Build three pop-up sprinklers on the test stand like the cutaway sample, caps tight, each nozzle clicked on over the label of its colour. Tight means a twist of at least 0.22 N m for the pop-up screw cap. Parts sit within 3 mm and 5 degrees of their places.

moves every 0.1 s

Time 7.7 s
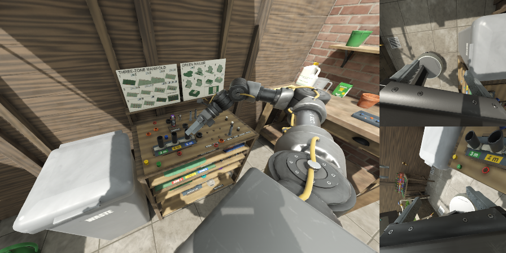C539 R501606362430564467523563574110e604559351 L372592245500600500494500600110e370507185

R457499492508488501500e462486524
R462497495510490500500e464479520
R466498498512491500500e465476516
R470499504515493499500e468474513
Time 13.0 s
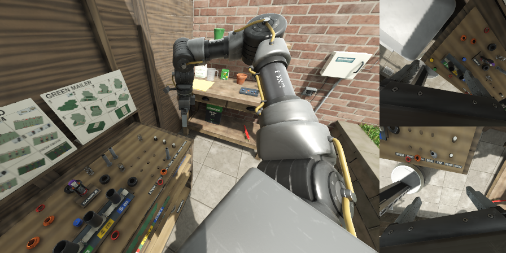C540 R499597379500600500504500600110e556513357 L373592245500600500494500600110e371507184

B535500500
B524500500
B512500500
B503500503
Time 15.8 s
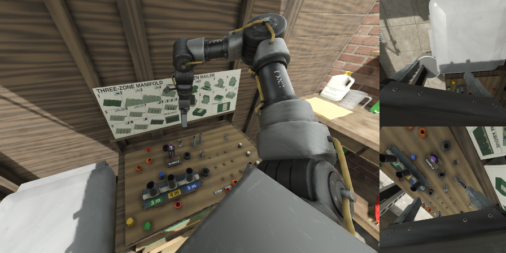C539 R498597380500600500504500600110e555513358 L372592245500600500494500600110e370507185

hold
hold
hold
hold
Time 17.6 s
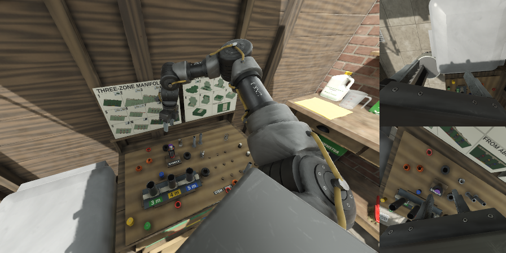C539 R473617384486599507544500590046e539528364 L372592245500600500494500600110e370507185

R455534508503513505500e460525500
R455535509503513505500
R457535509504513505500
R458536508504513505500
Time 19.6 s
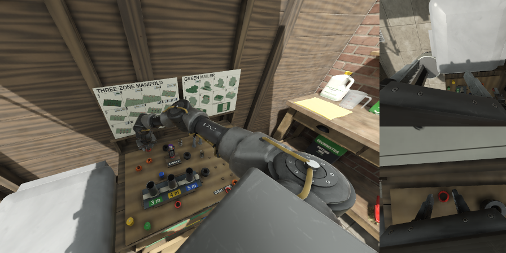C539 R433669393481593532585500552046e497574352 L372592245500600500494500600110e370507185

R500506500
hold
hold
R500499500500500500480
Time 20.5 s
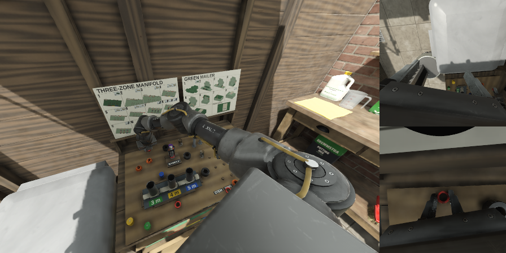C539 R433670393481593532585500552029e497576352 L372592245500600500494500600110e370507185

R502492500
R510484501500502500500
R521478503500503500500
R535475505500503501500e539475525
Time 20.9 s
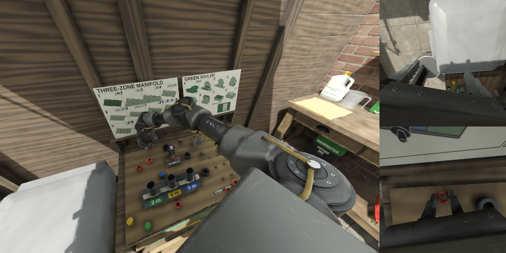C539 R437664393481593533586499550029e503571356 L373592245500600500494500600110e371507185

R548477505500503500500e548475526
R553479506499503500500e551478523
R554481506499503500500e550481518
R554483506500503500500
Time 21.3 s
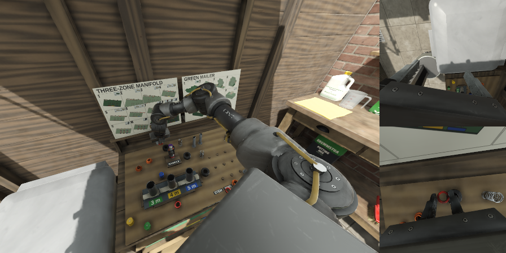C539 R458655395482593534588500547029e524561366 L372592245500600500494500600110e370507185

R554484506500502500500
R554486506499502499500
R555485507499503499500
R555485506500503500500e551486501
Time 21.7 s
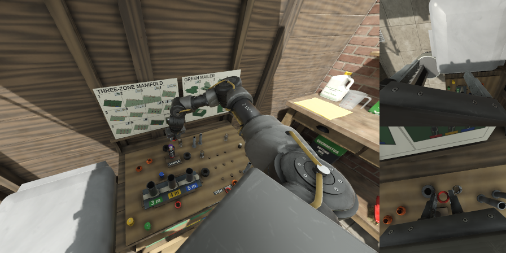C539 R481649398484593534590500543029e547557369 L372593245500600500494500600110e370507185

R554484506500503500500
R554485506500503500500
R552487506500503500500
R541493505500503500500
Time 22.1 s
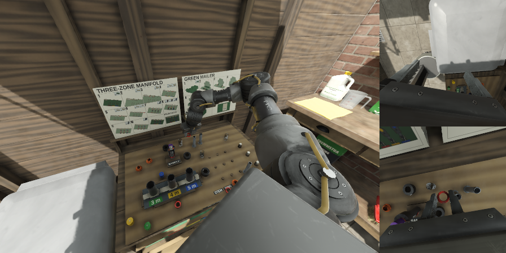C539 R504642400485592535592500540029e570552367 L372592245500600500494500600110e370507185

R527499503500503499500
R513501502
R503501501
hold
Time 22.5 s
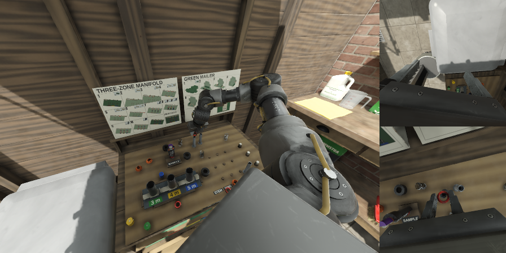C539 R512642401486593535593500537029e576552365 L372592245500600500494500600110e370507185

hold
hold
hold
hold
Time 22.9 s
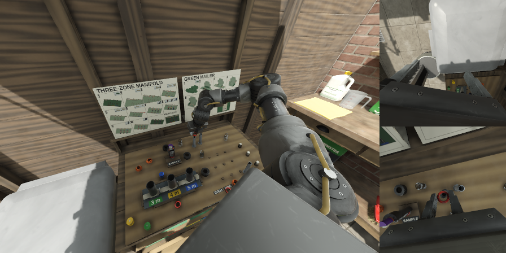C539 R511642401486593535593500537029e576552366 L372592245500600500494500600110e370507185

hold
R500509500499501500500
R500519501
R500524501
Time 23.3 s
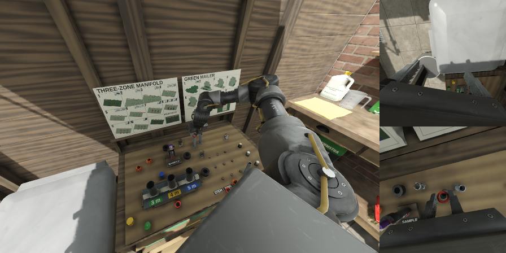C539 R511646401487593535593500536029e575554366 L372592245500600500494500600110e370507185

R500525501e495511501
R500534500e493514503
R500542499e490520502
R500540499e491519502
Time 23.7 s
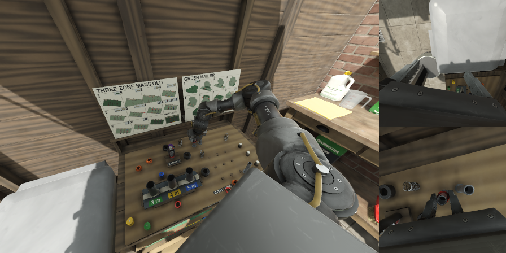C539 R511660402487593534593500536029e571561367 L372592245500600500494500600110e370507185

R500530500
R500518500
R500506499
R500501499
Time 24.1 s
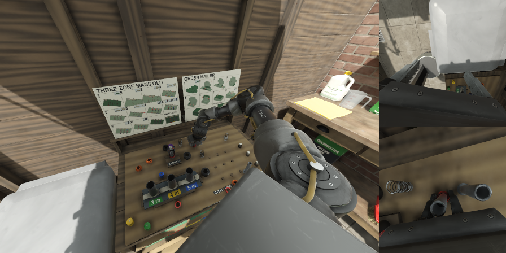C539 R511669401487593535593500536029e569565367 L372592245500600500494500600110e370507185

hold
hold
hold
R500500500500500500510
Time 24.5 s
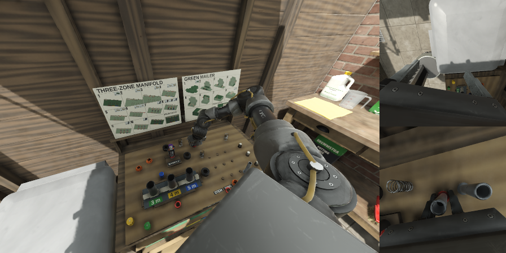C539 R511669401487593535593500536029e569565367 L372592245500600500494500600110e370507185

R500500500500500500509
hold
hold
R500495500
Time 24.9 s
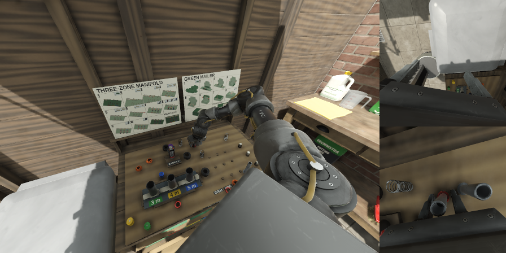C539 R511669401487593535593500536038e569566367 L372592245500600500494500600110e370507185

R500488500
R500477500
R501465500
R500457500
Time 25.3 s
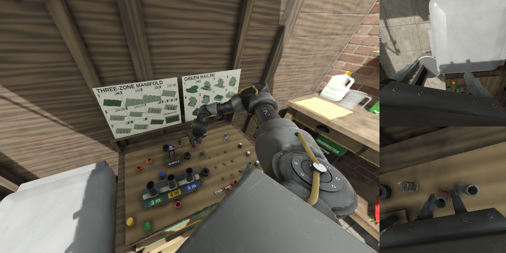C539 R511659401486593535593500536038e572561366 L372592245500600500494500600110e370507185

R500457499e508477498
R497464500498498499503e500478500
R492478500494494497500
R484490501491491496500
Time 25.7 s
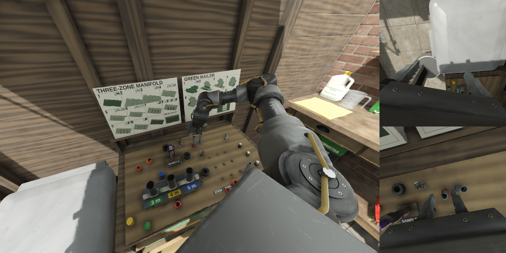C539 R510645401486594531592500540041e573553367 L372592245500600500494500600110e370507185

R473496503489490495500
R466501504489489493500
R462507504489488493500
R464513503490489493500
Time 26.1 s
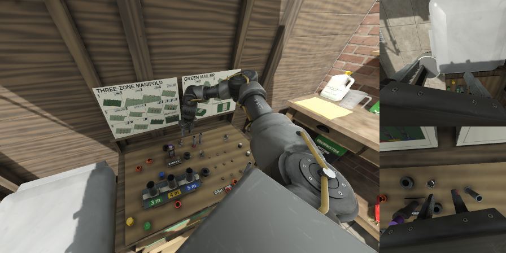C539 R497645403491599513584500554041e553551369 L372592245500600500494500600110e370507185

R470517502491490493500
R481517501492491494500
R491513501495493496500
R497507501497496497500
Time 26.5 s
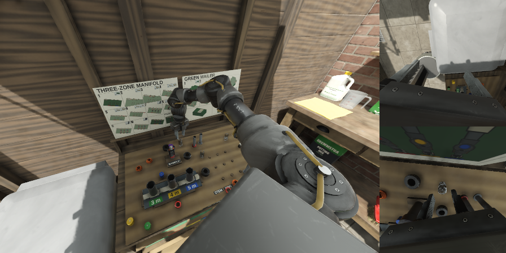C539 R488651403499600501576501565041e533556368 L373592245500600500494500600110e371507185

hold
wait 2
R500500500
hold
hold
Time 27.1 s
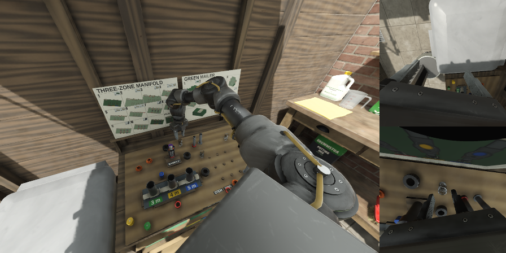C539 R488652404500600499575500566041e530557368 L372592245500600500494500600110e370507185

R500510499
R500520498501499500500
R500524498
R500522499
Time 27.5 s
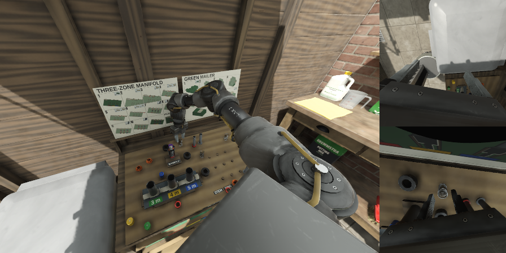C539 R488659403500600500575500567041e529561367 L372592245500600500494500600110e370507185

R500514500
R500505500500500501480
hold
R500500499500500500500
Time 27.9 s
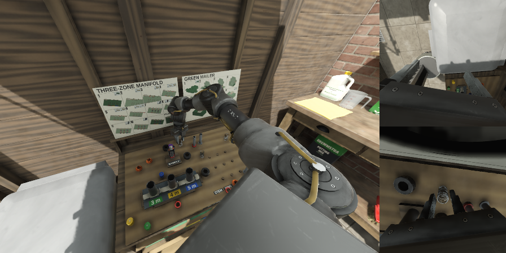C539 R488663403500600500575500567027e529564367 L372592245500600500494500600110e370507185

hold
R500500500
R500497500
R501491500500499500494
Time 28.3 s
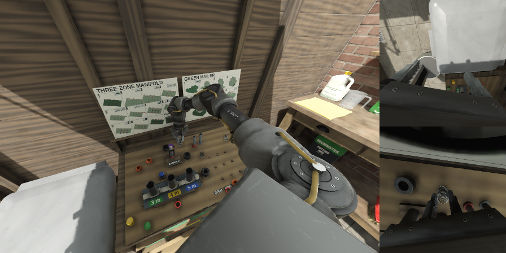C539 R488662403500600500575500567026e529564367 L372592245500600500494500600110e370507185

R505478500500490500500e508479502
R510464499500479500500
R519455498500473500500e528468504
R527453497500471500500
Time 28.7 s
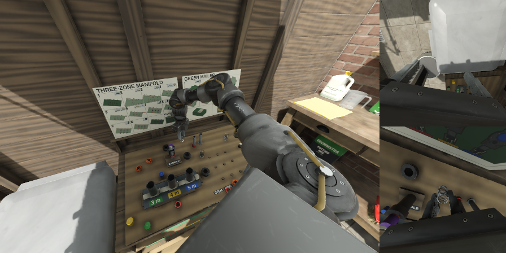C539 R492649403500600501555500583025e537553369 L373592245500600500494500600110e370507185

R534457496499469500500
R537463496499468499500
R535474496500467499500
R530485497500467500500
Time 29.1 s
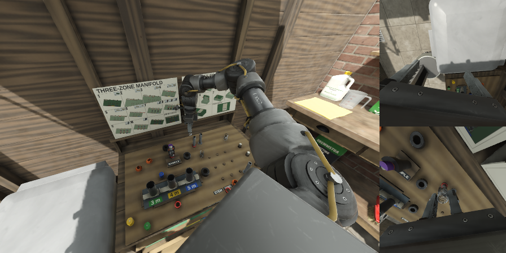C539 R506633401500600501511500599025e553541368 L372592245500600500494500600110e370507185

R520494498500473500500
R510498499500480500500
R504501500500489499500e503502500
R501501500e500505501
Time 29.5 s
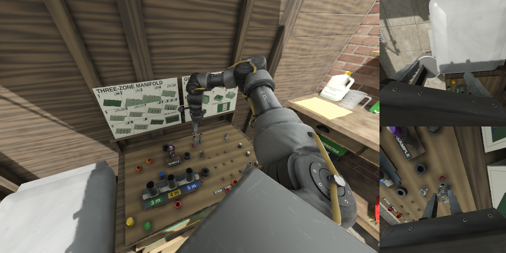C539 R512632400500600500480500598025e559540367 L372592245500600500494500600110e370507185

hold
R500499500500500500500
hold
hold
hold
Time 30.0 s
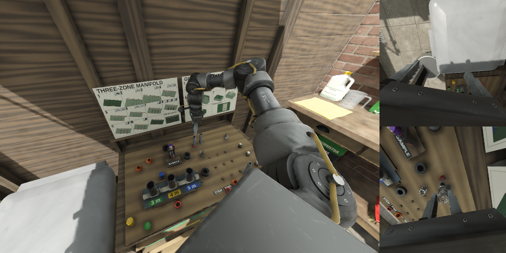C539 R512632400500600500480500598025e559540367 L372592245500600500494500600110e370507185

R499507500
R499513499
R500517499
R500518500
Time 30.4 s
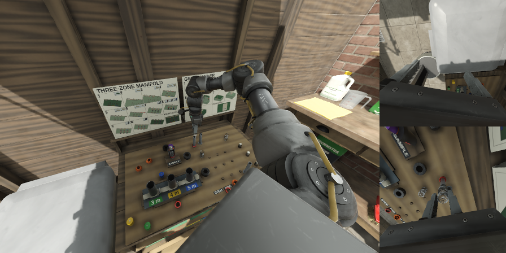C539 R512636400500600500480500598025e558543368 L372592245500600500494500600110e370507185

R500519500
R500521500e500517502
R500530500
R501539500
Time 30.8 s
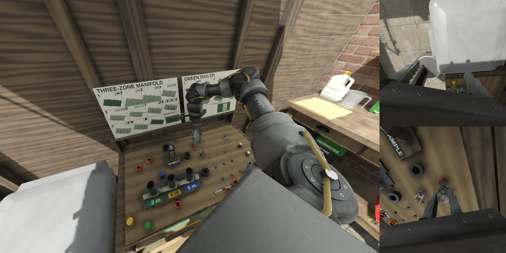C539 R512647400500600500480500598025e557550369 L372592245500600500494500600110e370507185

R500538500
R500529500
R500517500
R500506499
